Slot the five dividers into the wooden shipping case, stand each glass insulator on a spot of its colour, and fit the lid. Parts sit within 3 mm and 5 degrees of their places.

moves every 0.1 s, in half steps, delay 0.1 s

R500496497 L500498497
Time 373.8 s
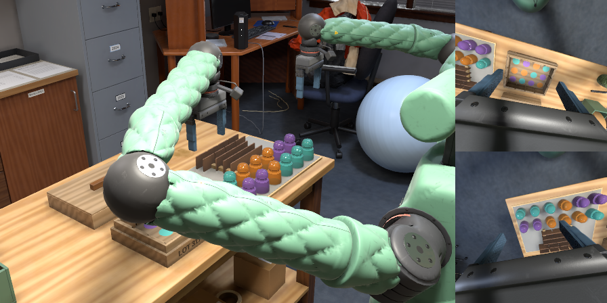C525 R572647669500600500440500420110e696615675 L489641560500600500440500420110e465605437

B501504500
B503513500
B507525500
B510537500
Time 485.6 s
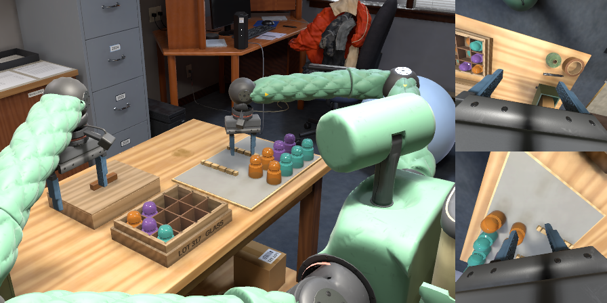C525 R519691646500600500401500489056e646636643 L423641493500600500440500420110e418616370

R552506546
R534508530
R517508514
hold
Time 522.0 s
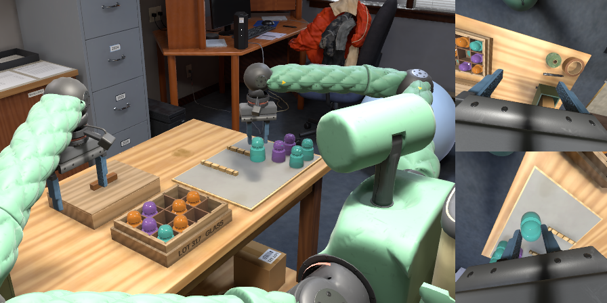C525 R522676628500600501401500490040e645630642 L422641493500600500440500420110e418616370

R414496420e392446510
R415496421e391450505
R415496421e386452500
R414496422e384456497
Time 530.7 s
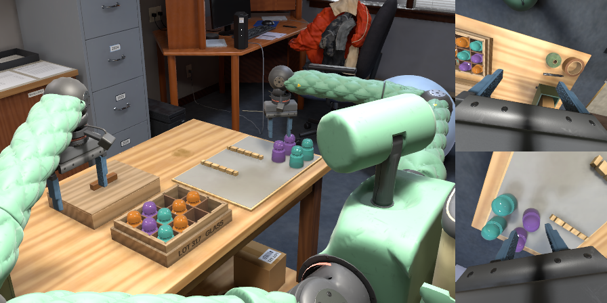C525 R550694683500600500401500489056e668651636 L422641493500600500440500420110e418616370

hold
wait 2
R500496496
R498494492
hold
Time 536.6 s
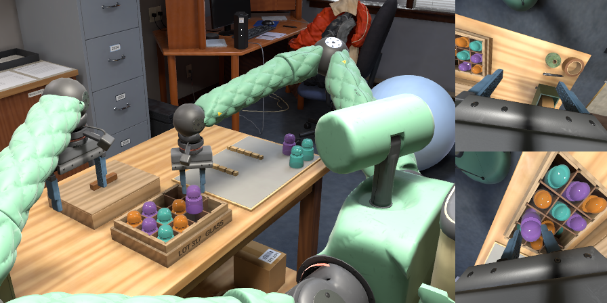C525 R477685571500600500401501489040e583607636 L422641492500600500440500420110e418616370

R505496503
R506498506
hold
hold
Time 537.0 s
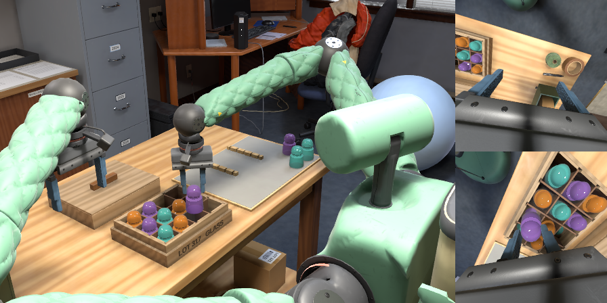C525 R477685572500600500401500489040e584607636 L422641492500600500440500420110e418616370

hold
R503508499
R504518497
R504526500
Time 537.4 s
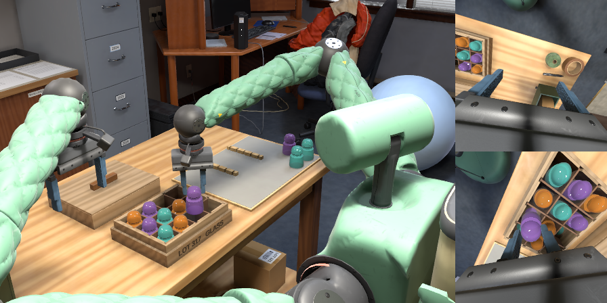C525 R478687572501600500401501489040e583608636 L422641492500600500440500420110e418616370

R504528500
R504534502e484518505
R503542499e482516504
R502544501
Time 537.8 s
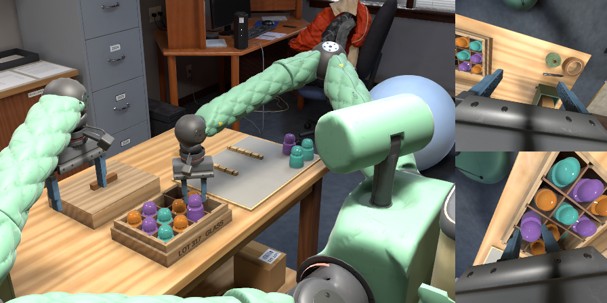C525 R478695572501600500401501489040e582611637 L422641492500600500440500420110e418616370

R503542499
R503530499
R503518499
hold
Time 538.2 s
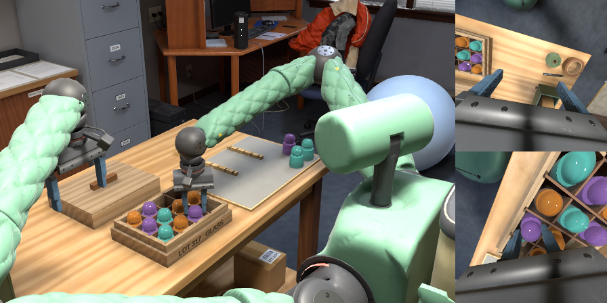C525 R478702572501600500401501489040e580614638 L422641492500600500440500420110e418616370

hold
hold
hold
R502496501
hold
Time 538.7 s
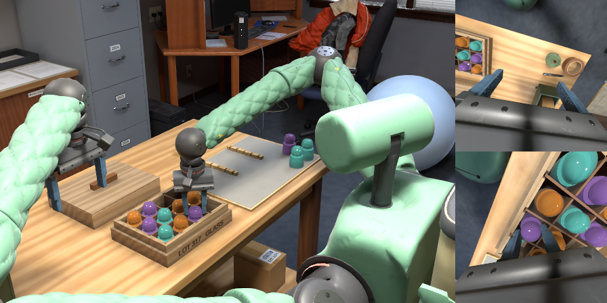C525 R478702572500600500401500489040e580614638 L422641492500600500440500420110e418616370

hold
hold
R503498499500500500516
hold
hold
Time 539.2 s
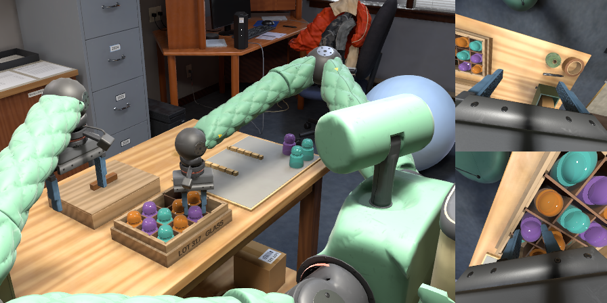C525 R477702572501600500401501489054e579614638 L422641492500600500440500420110e418616370

hold
hold
R504486500
R504470500
R512454511
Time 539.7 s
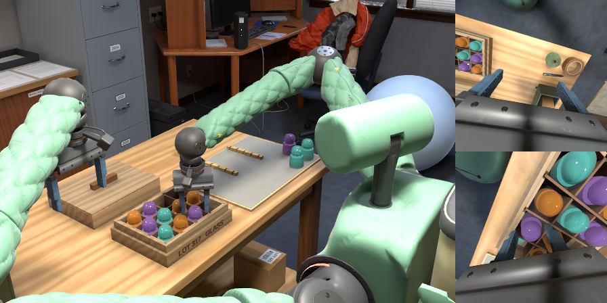C525 R478700572501600500401501489056e580613638 L422641492500600500440500420110e418616370

R525448525
R544454549e566500513
R562470567e587514519
R575482581e601528523
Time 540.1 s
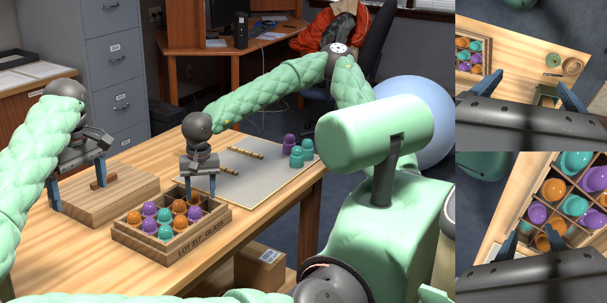C525 R484692579501600500401501489056e589612639 L422641492500600500440500420110e418616370

R576492584e601534520
R576496586e604540517
R577498585e603542512
R579498585e603544507
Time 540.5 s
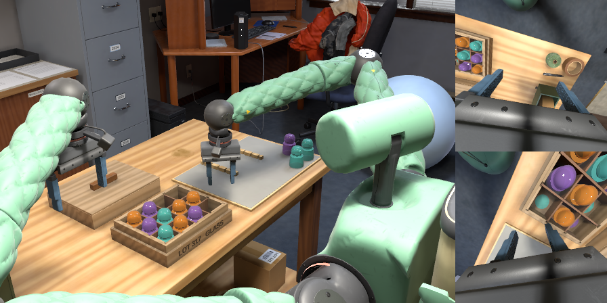C525 R501691598500600500401500489056e618621644 L422641492500600500440500420110e418616370

R577496585502500501500e597546502
R578498587e598548498
R577498585e591548495
R575496584e584548491
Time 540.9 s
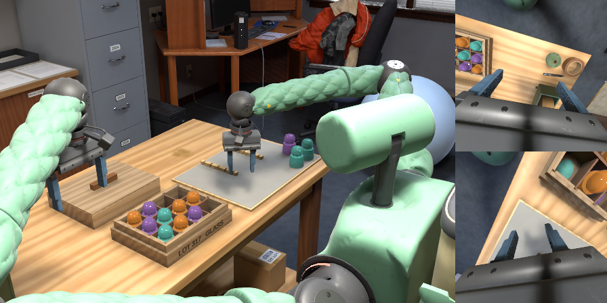C525 R515691614500600500401500489056e635628643 L422641493500600500440500420110e418616370

R574496583e576548489
R577498585e574548485
R577496584
R575496584
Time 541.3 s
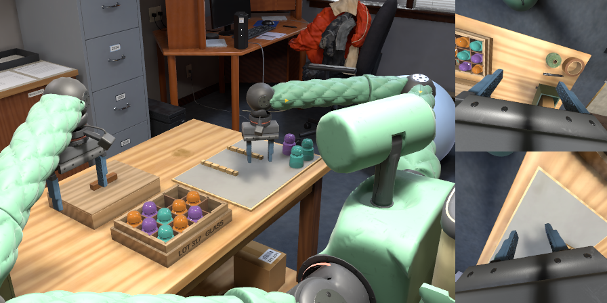C525 R532691633499600500401499489056e658642639 L422641493500600500440500420110e418616370

R575496584
R575496581
R576498582
R574498583
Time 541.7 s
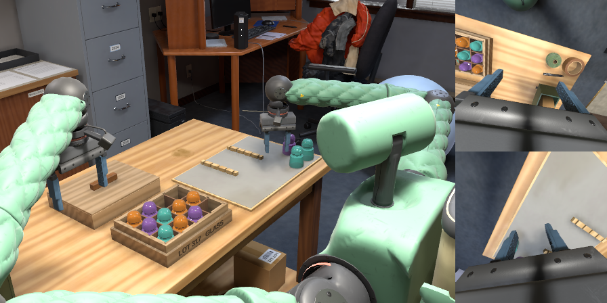C525 R548691651499600500401499489056e672653635 L423641493500600500440500420110e418616370

R575498584
R569500575
R559504563
R542508545
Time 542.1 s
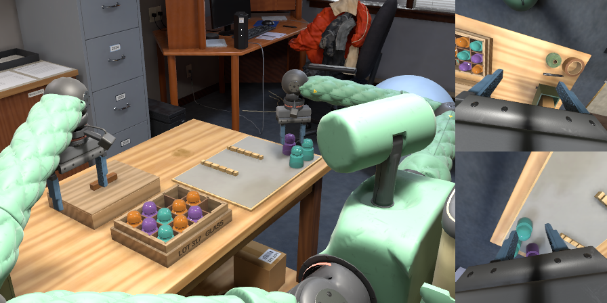C525 R562692666499600500401499489056e681661630 L423641493500600500440500420110e418616370

R526510528
R512504511
R504500502
hold
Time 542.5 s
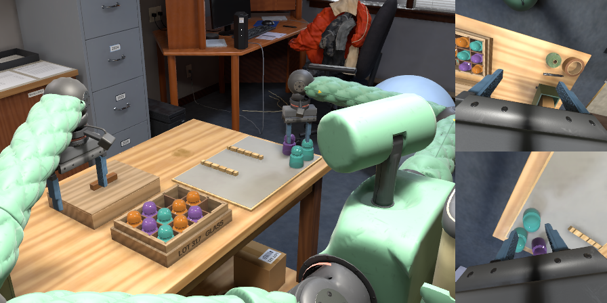C525 R565694671500600500401500489056e682662629 L422641493500600500440500420110e418616370

hold
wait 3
R497494494
hold
hold
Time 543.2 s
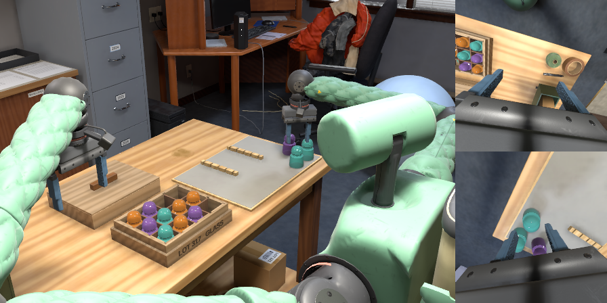C525 R565694670500600500401500489056e682662629 L422641493500600500440500420110e418616370

hold
R502508496
R502520496
R500532496
R499532497
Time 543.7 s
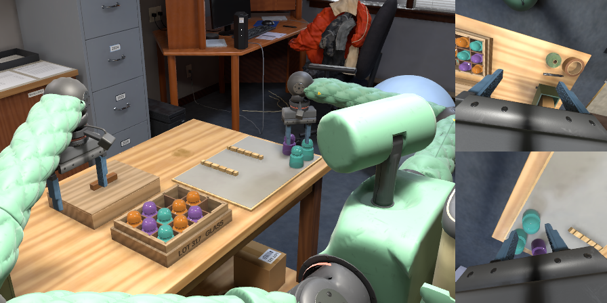C525 R565697670500600500401500489056e683663629 L422641493500600500440500420110e418616370

R501526498
R501516498500500500460
R501506498500500500460
R499502497500500500460
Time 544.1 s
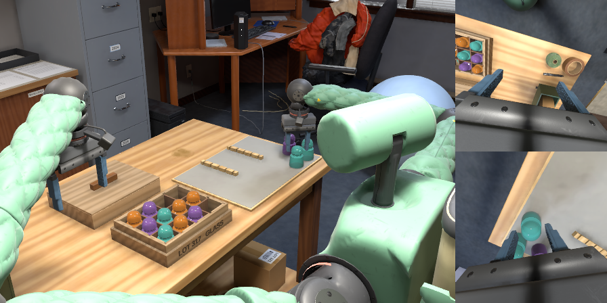C525 R565702670500600500401500489056e683663629 L422641493500600500440500420110e418616370

hold
R501498498500500500460
hold
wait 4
R499478497
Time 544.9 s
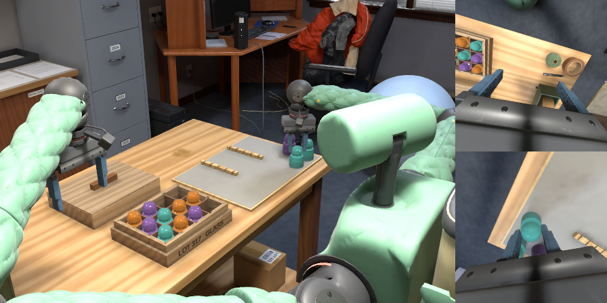C525 R565702670500600500401500489040e683663629 L422641493500600500440500420110e418616370

R499454497
R498418495
R494396490
R476396478e465456520 Le495502509
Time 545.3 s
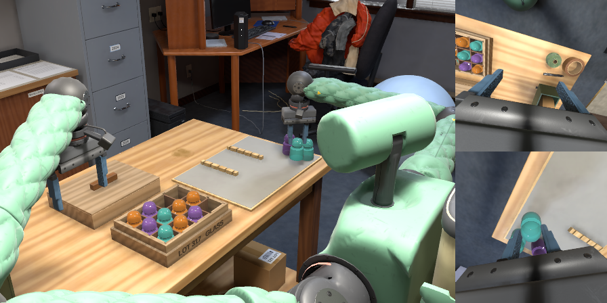C525 R564689670500600500401500489040e681661630 L422641493500600500440500420110e418616370

R454416464
R428434448
R411454434
R406484429
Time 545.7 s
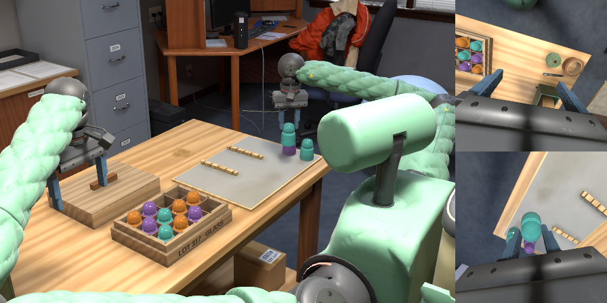C525 R551677660500600500401500489040e671650635 L422641493500600500440500420110e418617370

R404492428e424436527
R406496429e419434525
R404496426e413434524
R401496427e404440523
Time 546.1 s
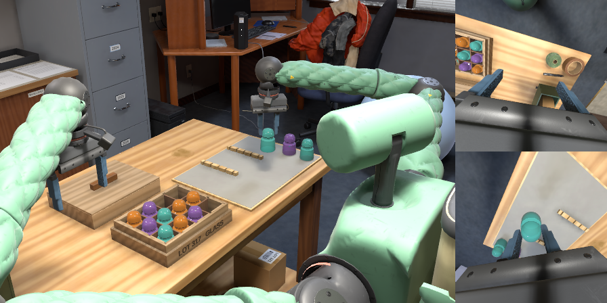C525 R534676648501600500401501489040e661641638 L422641493500600500440500420110e418616370

R401496427e401440520
R403498427e397442515
R403496427e391446512
R404496428e391452509
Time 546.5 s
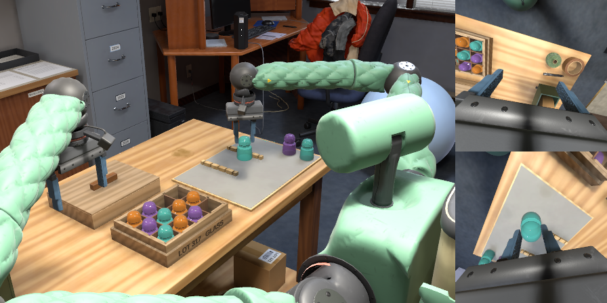C525 R514676634501600500401501489040e642629642 L422641493500600500440500420110e418616370

R403496427e384454506
R401494427e379456501
R403496427e378460496
R401496427e378464491
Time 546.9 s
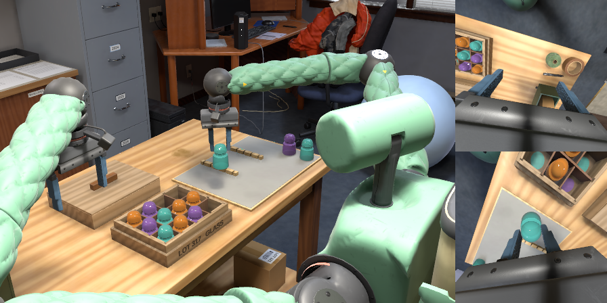C525 R494676620501600500401501489040e621619643 L422641493500600500440500420110e418616370

R404496428e378468487
R404496430e378472482
R405496431e378478478
R405498431e375484474
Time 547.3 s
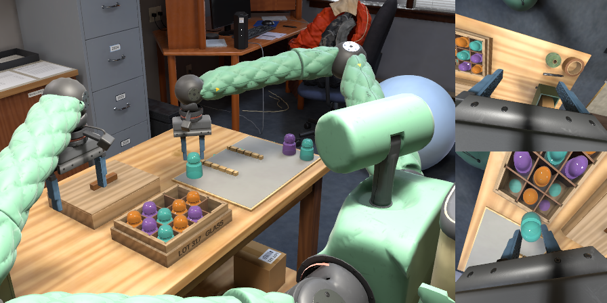C525 R471676603501600500401501489040e592610639 L422641493500600500440500420110e418616370

R411504434e384488472
R424518443e395500476
R442532455e416512482
R468536479e445520493
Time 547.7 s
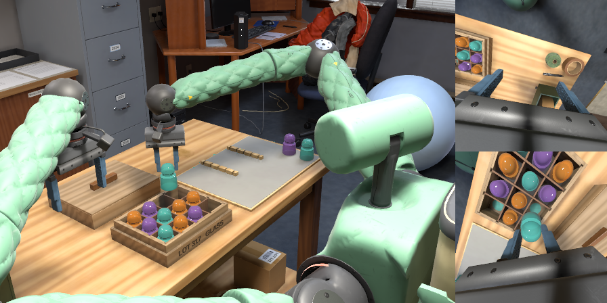C525 R455680591501600500401501489040e573608634 L422641492500600500440500420110e418616370

R490528493e470518500
R502514501
R504502500
hold
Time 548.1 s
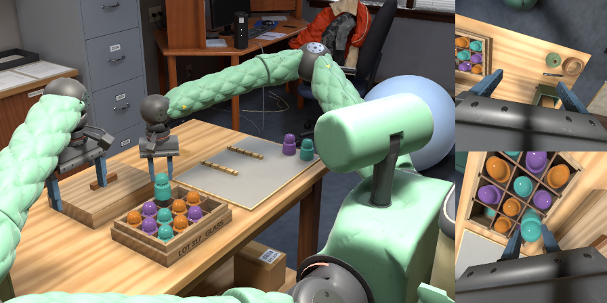C525 R453685591500600500401500489040e571610634 L422641493500600500440500420110e418616370

hold
hold
hold
R505496503
